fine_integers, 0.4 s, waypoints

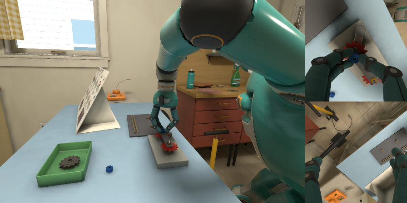R 478 -167 341, 0 0 -100, 0 100 0, 126, tips 0 -75 146, 12 74 147, -12 74 147. L 430 224 72, 1 0 -100, -100 3 -1, 7, tips 0 12 144, 12 -12 146, -12 -12 145. Base. Camera 253 725 318, 40 -88 -26, -91 -42 3
47825,-16704,34112,-7,31385,28,12610,0,-7489,14558,1151,7363,14674,-1152,7363,14674,43008,22414,7224,-21847,22548,-127,722,0,1245,14412,1151,-1222,14627,-1151,-1153,14527,0,0,0

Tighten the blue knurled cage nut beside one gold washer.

47828,-16682,34107,-6,31386,24,12610,0,-7487,14560,1151,7360,14675,-1152,7360,14675,43051,22483,7390,-21835,22558,-106,1628,0,1783,14469,1152,-1728,14672,-1151,-1681,14552,-16,-5,1
